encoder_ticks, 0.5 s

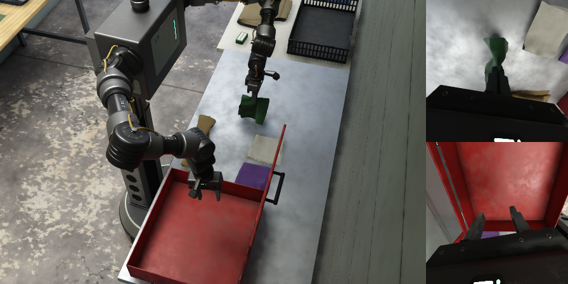R joints 112 56 -135 118 -57 -6 45, 451 -400 232, 10 0 -99, -97 -21 -10, 55. L joints 86 30 -116 114 -62 -14 -7, 430 200 145, 1 -6 -100, 4 -100 6, 3. Torso joints 939. Base. Camera 798 -1168 1545, -25 59 -77, 93 36 -3
3322,2680,509,3388,1397,1980,2556,55,3028,2393,732,3348,1337,1891,1968,3,939,0,0,2048

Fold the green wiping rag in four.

3321,2680,509,3388,1398,1980,2555,55,3037,2312,774,3381,1326,1898,2077,3,939,0,0,2048
